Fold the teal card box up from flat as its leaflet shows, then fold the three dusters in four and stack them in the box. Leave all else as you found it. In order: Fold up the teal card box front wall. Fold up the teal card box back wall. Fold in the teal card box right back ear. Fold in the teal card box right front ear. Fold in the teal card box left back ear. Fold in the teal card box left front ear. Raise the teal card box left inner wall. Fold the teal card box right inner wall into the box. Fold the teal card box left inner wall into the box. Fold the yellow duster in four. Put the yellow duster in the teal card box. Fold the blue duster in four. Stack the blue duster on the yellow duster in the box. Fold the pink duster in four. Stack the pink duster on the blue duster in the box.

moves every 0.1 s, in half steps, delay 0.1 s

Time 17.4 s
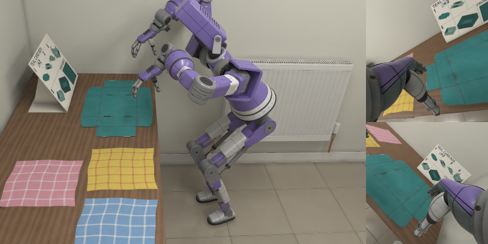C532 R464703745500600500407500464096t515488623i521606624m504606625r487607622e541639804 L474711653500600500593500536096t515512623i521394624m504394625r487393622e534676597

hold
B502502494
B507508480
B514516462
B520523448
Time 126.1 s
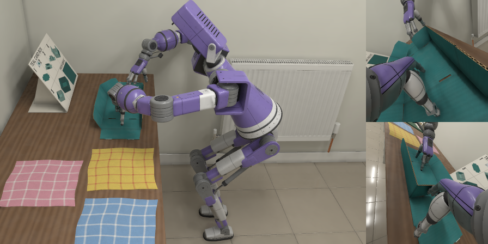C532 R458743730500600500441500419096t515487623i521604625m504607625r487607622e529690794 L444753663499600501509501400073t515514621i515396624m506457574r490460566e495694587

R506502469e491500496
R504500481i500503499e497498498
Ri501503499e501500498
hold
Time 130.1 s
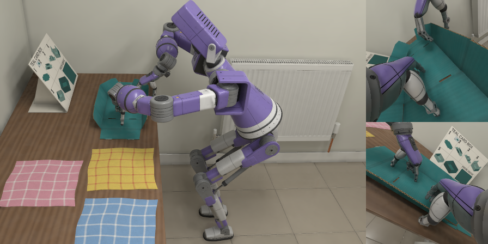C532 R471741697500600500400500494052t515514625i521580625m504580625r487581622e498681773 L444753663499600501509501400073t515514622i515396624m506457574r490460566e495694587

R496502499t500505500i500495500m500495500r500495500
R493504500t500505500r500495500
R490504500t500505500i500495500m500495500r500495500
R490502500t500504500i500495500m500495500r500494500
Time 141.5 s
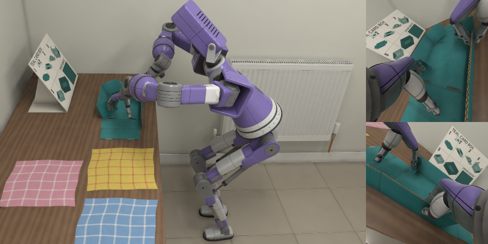C532 R464742696499600500400499494000t515536624i521547624m502548624r487548622e497681772 L443743658500600500575500434096t516513623i522391623m504394625r488393622e501674581

Rm503490494r500498500 Li500501500
hold
Li500501500
Rr501497499
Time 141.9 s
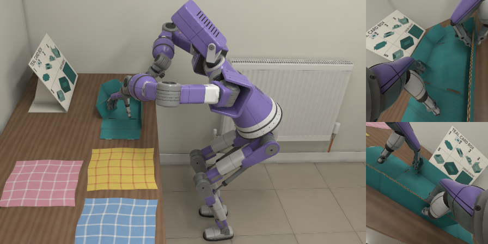C532 R464742696499600500400499494000t515536624i521547624m503548624r487549622e497681772 L443743658500600500575500434096t516513623i521393623m504394625r488393622e501674581

hold
L500502497i500501501
L506500485
L512494467
L509484444
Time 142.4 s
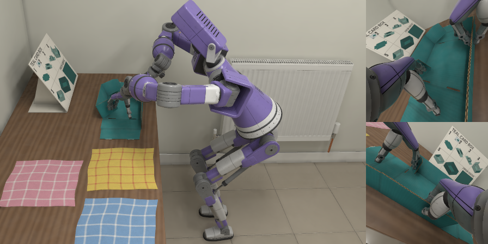C532 R464742696499600500400499494000t515536624i521547624m503548624r487548622e497681772 L444742655500600500575500434096t516513623i521395624m504394625r488393622e503674578

L505474431501504498500e540498453
L493460430501508498500e537496460
L488452439500510500500e530498470
L513450460498512499500e532496471
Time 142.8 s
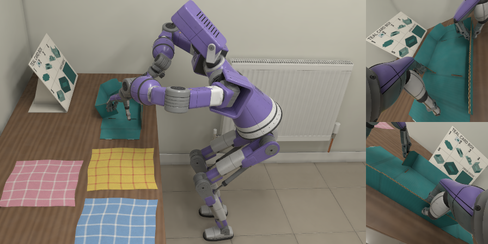C532 R464742696499600500400499494000t515536624i521547624m503548624r487548622e497681772 L444734641500600500572500430096t516513623i521395624m504394625r488393622e511674570

L548454479498516499500e540492467
L572464491500516500500e544488468
L581478496501516498500
L585492497500514497500e545516464
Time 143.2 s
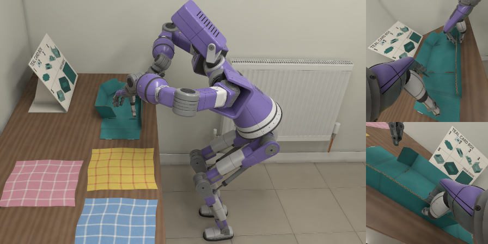C532 R464742696499600500400499494000t515536624i521547624m503548624r487548622e497681772 L457727638500600500563500423096t516513623i521395624m504394625r488393622e520673562

L588500496498514499500e544526465
L586506495498514499500e547520468
L585508497501514498500e550514470
L584514498501516498500
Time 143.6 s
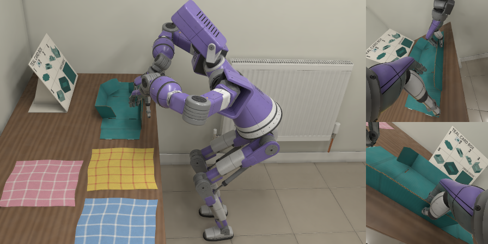C532 R464742696499600500400499494000t515536624i521547624m503548624r487548622e497681772 L475727637499600500555500417096t516513623i521395624m504394625r488393622e530677555

L578522496500518497500
L554548498500512497500
Rr501496498 L524570501
L509570502
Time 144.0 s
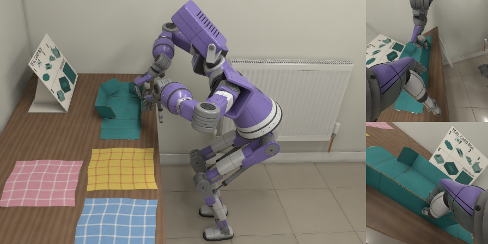C532 R464742696499600500400499494000t515536624i521547624m503548624r487548622e497681772 L487734636500600500548500412096t516513623i521395624m504394625r488393622e536681552

L502550501
L500526500
hold
hold
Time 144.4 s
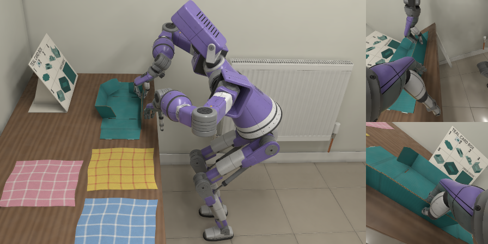C532 R464742696499600500400499494000t515536624i521547624m503548624r488548622e497681772 L487743637500600500548500412096t516513623i521395624m504394625r488393622e535685552

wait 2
L490500500
L477500500500502500500e489488504
L466500499
L456500499
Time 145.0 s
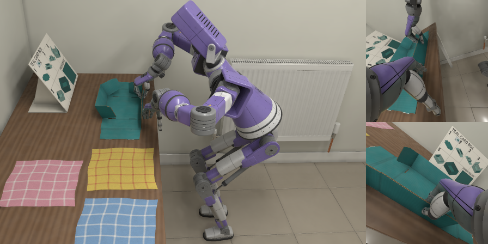C532 R464742696499600500400499494000t515536624i521547624m503548624r488548622e497681772 L484743636500600500547500412096t516513623i521395624m504394625r488393622e534684552

L451500498
L453500500
L455500506
L458500516r499499500
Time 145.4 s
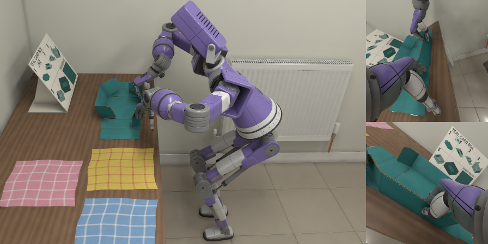C532 R464742696499600500400499494000t515536624i521547624m503548624r488548622e497681772 L474743637501600500547500412096t516513623i521395624m504394625r488394622e527683556

L456500522
L456502519r498499500
L457502518r499499500
L458500519e466492525
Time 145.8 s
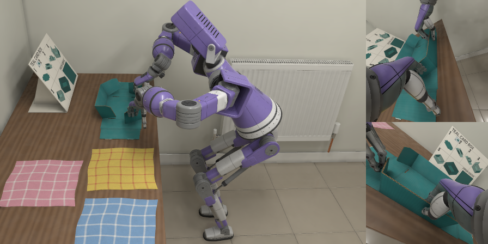C532 R464742696499600500400499494000t515536624i521547624m503548624r488548622e497681772 L465743641501600500547500412096t516513623i521395624m504395626r487393622e519683561

L466500529r501500500
L475500536m499498499
L488502543
L494500545
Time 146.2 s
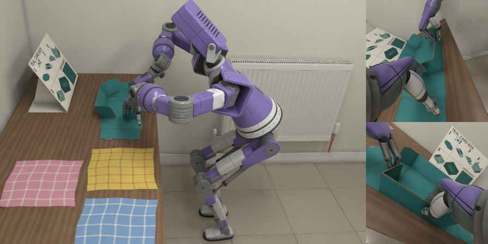C532 R464742696499600500400499494000t515536624i521547624m503548624r488548622e497681772 L460743648501600500547500412096t516513623i521396625m504393625r488393622e512681567

Ri498481490m502489493 L500500537i500498499m501500500
L504500525i500497499
Rt504528488m501490494 L502500514
Rm500493496
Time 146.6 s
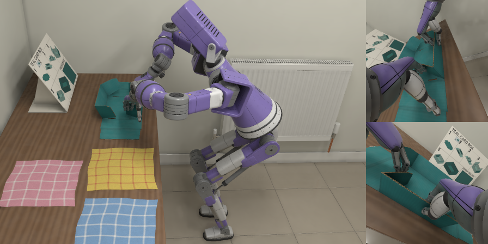C532 R464742696499600500400499494000t515536624i521547624m506548624r488548622e497681772 L460743654500600500547500412096t516513623i521395625m504393625r488393622e508680570

Rm498495497 Li500497499
Rm498496498
Rm499494496
Rm501491495
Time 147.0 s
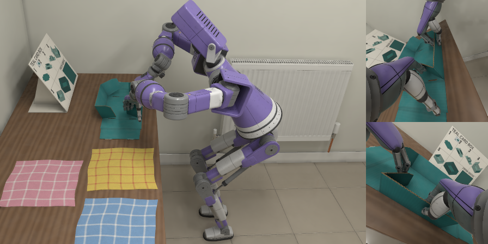C532 R464742696499600500400499494000t515536624i521547624m505548624r488548622e497681772 L460743654500600500547500412096t516513623i521394624m504393625r488393622e508681570

L500500497
Rm499494497 L496494485e512494491
Rt504529487m497497498 L496486469500500503500e520492483
L506470455500502503500
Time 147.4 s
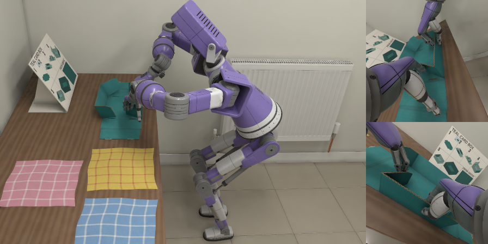C532 R464742696499600500400499494000t515535624i521547624m505548624r488548622e497681772 L459741651500600500547500412096t516513623i520393624m505393625r488393622e510680568

Rm499493496 L523458450502508501500i501499500
L527460448504514501500
Rm501491495 L522476447509518502500i501500500
Rm502490494 L512492447514522501500i500501500
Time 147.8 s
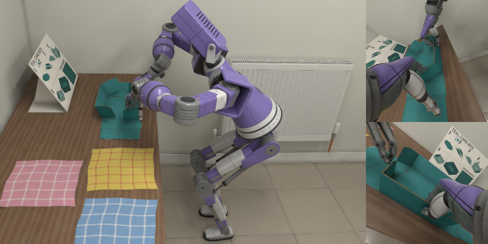C532 R464742696499600500400499494000t515536624i521547624m504548623r488548622e497681772 L464734640498600504540504408096t516513623i521394624m505393625r488393622e521681560

L504498445518524503500
Rm500493496 L495502446519526504500
L488502449519526504500e520528487
L477504450520526503500e501520498
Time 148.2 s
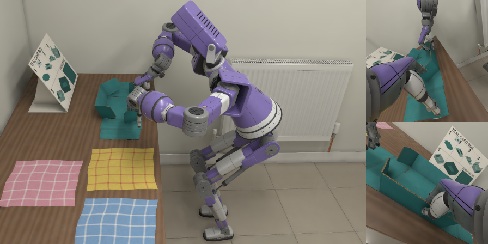C532 R464742696499600500400499494000t515535624i521547624m504548623r488548622e497681772 L464733631497599516524516404096t516513623i521399626m505393625r488393622e527688555

L470502453519526504500
L471502466516520505500
L475502476512514504500
L482502487506508502500
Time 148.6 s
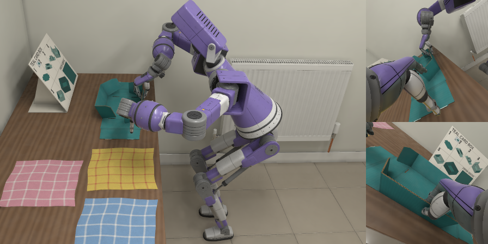C532 R464742696499600500400499494000t515536624i521547624m504548623r488548622e497681772 L459733622497595531507531405096t516513623i521399626m505393625r488393622e525693556

hold
hold
L500502500
hold
Li499495498m499507501r500502500
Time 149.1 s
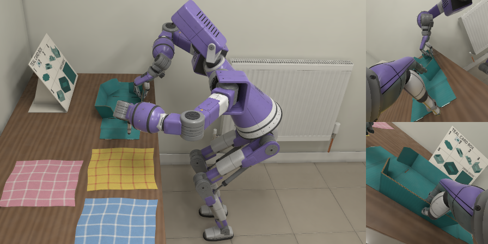C532 R464742696499600500400499494000t515536624i521547624m504548623r488548622e497681772 L458733621497595531506531405096t516513623i521399626m505393625r488393622e524693556

Li497496498m499533495r500521501
Li496496498m501556473r501553486
Li496496498m502550456r502562456
Lm504526461r502539448
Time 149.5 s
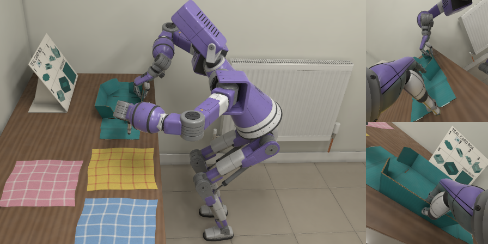C532 R464742696499600500400499494000t515536624i521547624m504548623r488548622e497681772 L458734621497595531506531405074t516513623i517399625m505449598r488448605e525693556

Lm502507477r501512465
Rt505529487i498481489r501495498 Lm500501491r501501488
Lm500501496r500500494
Lt499497501i499502500
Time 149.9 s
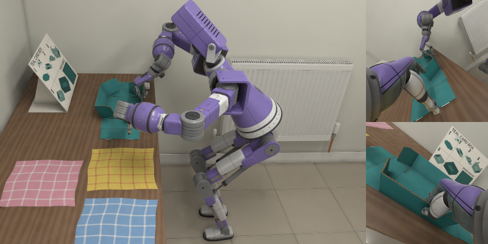C532 R464742696499600500400499494000t515535624i521547624m504548623r488548622e497681772 L458733621497595531506531405070t516513623i516399625m506456575r490460569e525693556

R502506501 L500506500503500500500t499492501i499507500
R504504501 L498512499t500489501i500509500
R507500500 L498520499506500499500t500489500i500507498
R509496502 L498522499506500499500t500490497i500509490
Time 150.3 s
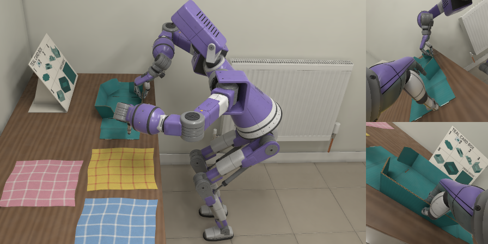C532 R465742696500600500400500494000t515535624i520547624m504548624r488548622e497681772 L458736621498594533506533406053t515501624i515409625m506457575r490460566e525694556

R506490502 L500526500507500500500t500489492i501512483
R504486501 L500526500507500500500t501487483i501510484
R503486500500500503500 L500526500507500500500t500490486i500503493
R503486500499500504500 L498528499507500500500t500496492i500502498
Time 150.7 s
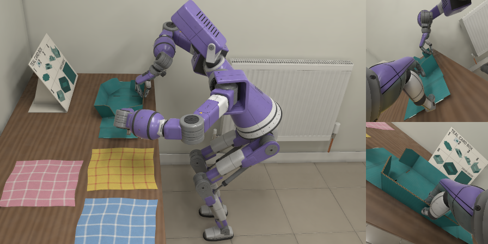C532 R466740696499600500400499494000t515535624i520547624m504548624r488547622e498680773 L458740621498593538506538408032t517487612i516423608m506457575r490460566e525697556

R500486500499500504500 L500526500506500499500t499500500i500501499
R500486500501500506500 L500526500506502499500t500495500i501506497m500500498r500500498
R500486500501500506500 L500526500t500499499i500502499m500500499r501500500
R500488500501502506500 L500526500503500500500t501494498i501505499m500500498r500500499
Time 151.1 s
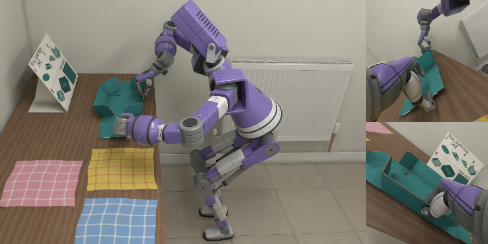C532 R466736696495600500400495494000t515535624i520547624m504548623r488547622e498678773 L457747621498591542505542409026t516482608i517426606m506457573r490460565e524701557

R500488500499502504500 L500526503503500500500t500500498i499497501m500500501r500500501
R500486500499500504500 L499524502t500501499
R500488500499500504500 L500520500502500501500
R498492499 L500514500
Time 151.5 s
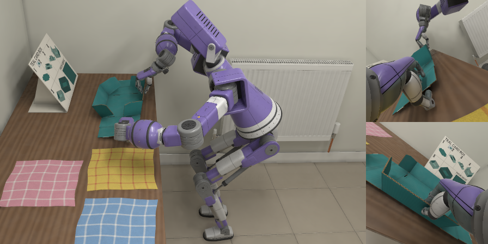C532 R466734696491600500401491494000t515535624i520547624m504548623r488547622e499677773 L457751622498590543505543410027t516482606i516424607m506457574r490460566e524704558

R498496499500500503500 L500508500
hold
hold
hold
hold
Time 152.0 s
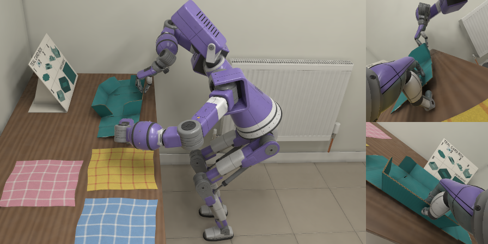C532 R465733696490599500401490494000t515535624i520547624m504548623r488547622e499677773 L457752622498590543505543410028t516483606i516423607m506457574r490460566e524705558

R502500501 L502500501
hold
R502498501
L501500498
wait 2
L501500506
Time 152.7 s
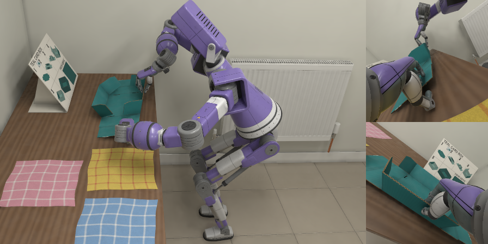C532 R466733696490600500401490494000t516535624i520547624m504548623r488547622e499677773 L458752622498590543505543410028t516483606i516423607m506457574r490460566e524705557

L500500513
L500500520
L499500524
L500500527
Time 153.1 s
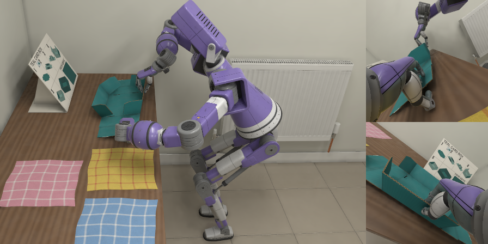C532 R466733696490599500401490494000t516535624i520547624m504548623r488547622e499677773 L458752624498590543505543410028t516483606i516423607m506457574r490460566e524705558

L500502527
L500502520
L501500516
L501500508
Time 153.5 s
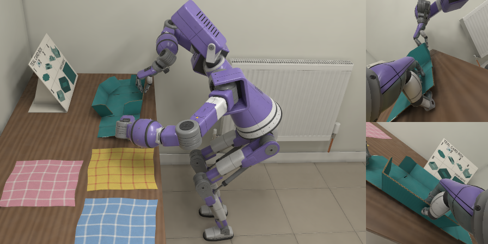C532 R466733696490600500401490494000t515535624i520547624m504548623r488547622e499677773 L458753630498590543505543410028t516483606i516423607m506457574r490460566e522705559

R500500500 Li500501501
hold
hold
R500504500500500497500
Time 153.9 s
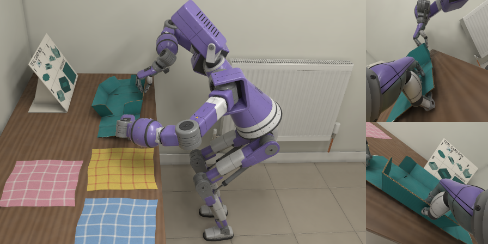C532 R466733696490599500401490494000t515535624i520547624m504548623r488547622e499677773 L458752630498590543505543410028t516483606i516424608m506457574r490460566e522706559

R503510500
R503516500501500496500e496512499
R503518500499500494500
R503520500500500493500 Li500500499
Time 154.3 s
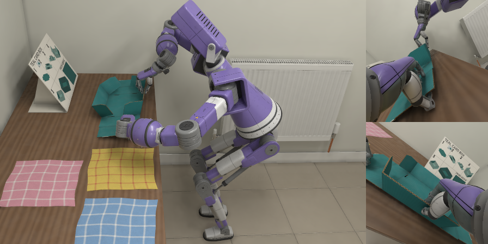C532 R466735696492600500401492494000t515535624i520547624m504548623r488547622e499678773 L458753630498590543505543410027t516483606i516424608m506457574r490460566e522706559

R504520501500500493500
R504522501
R503522500501500496500 Li500499500
R503518500501500496500 Lt500499500
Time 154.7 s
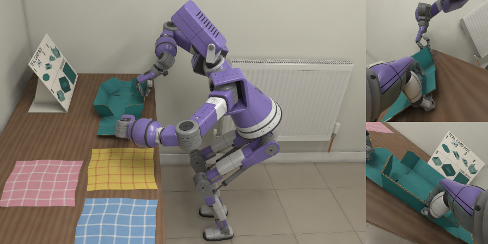C532 R467739696496600500400496494000t516535624i520547624m504548623r488547622e498680773 L458753630498590543505543410027t516483606i516424607m506457574r490460566e522706559

R503514500i498481490m501494497r500496497
hold
hold
Rm499496498r501498499
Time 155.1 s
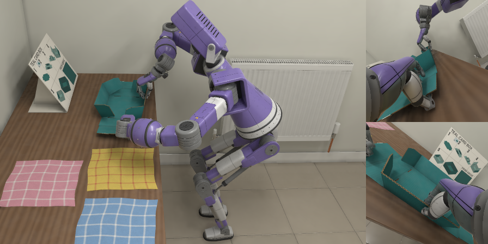C532 R468742696498600500400498494000t516535624i521548624m505548624r487546621e498681773 L458753630498590543505543410027t516482607i516424607m506457574r490460566e522706559

hold
Lt501500500
R500506500m501494496r501497499
R500508500 Lt500501500
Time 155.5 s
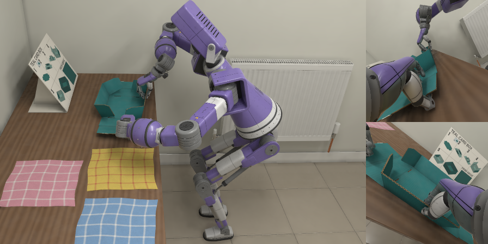C532 R468742696498600500400498494000t516535624i521548625m504548624r487547621e498681773 L458753630498590543505543410027t516482607i516424607m506457574r490460566e522706559

R500510500
R500510500500500497500i498481489m499496498
hold
hold
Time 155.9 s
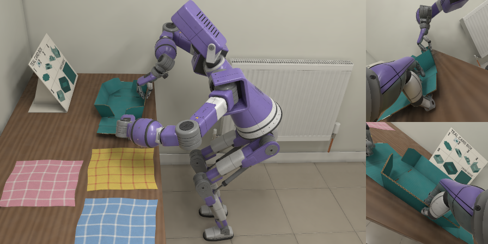C532 R468742696498600500400498494000t516535624i521547624m505547623r488546621e498681773 L458753630498590543505543410028t516483607i516424607m506457574r490460566e522706559

Rm501495497
hold
Lt500499499
Rt504529487m500496498
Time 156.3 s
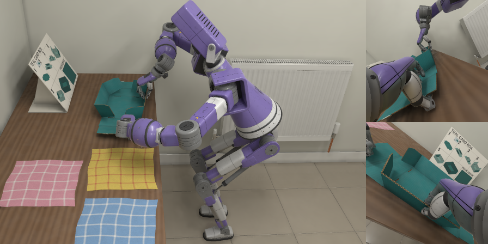C532 R468742696498600500400498494000t516535624i520547624m505547623r488546621e498681773 L458753630498590543505543410028t516483607i516424607m506457574r490460566e522706559

L497498500
L499492502
L499482504500502500500
L498470506500506500500
